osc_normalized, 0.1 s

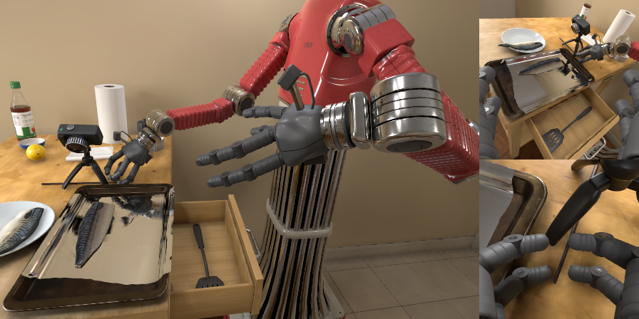R 683 62 158, 65 25 -72, 36 -93 0, 17, tips 18 -17 131, 18 16 131, -18 16 131, -18 -16 131. L 393 521 450, 68 -63 -37, -58 -78 25, 126, tips 18 74 147, 18 -74 147, -18 -74 147, -18 74 147. Camera 483 948 610, -21 -90 -39, -98 20 7

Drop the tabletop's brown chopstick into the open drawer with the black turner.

[0.000, 0.000, 0.000, 0.000, 0.000, 0.000, 0.90, 0.000, 0.000, 0.000, 0.000, 0.000, 0.000, 0.000, -0.007, 0.000, 0.000, 0.007, 0.000, 0.000, 0.000, 0.000, 0.000, 0.000, 0.000, -1.00, 0.000, 0.000, 0.000, 0.000, 0.000, 0.000, 0.000, 0.000, 0.000, 0.000, 0.000, 0.000]
